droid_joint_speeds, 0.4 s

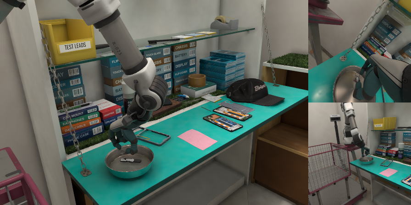R joints 122 40 8 114 32 53 -150, 168 -526 65, 1 -1 -100, 99 17 1, 14, tips 17 26 107, 18 65 108, 6 45 65, -10 42 58. Camera -432 -179 489, 73 -58 -37, -63 -77 -5

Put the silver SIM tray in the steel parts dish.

[0.01, -0.01, 0.00, 0.01, 0.00, 0.00, -0.01, 1.00, 0.000, 0.000, 0.000, 0.000, 0.000, 0.000, 0.000, 0.000, 0.000, 0.000, 0.000, 0.000]
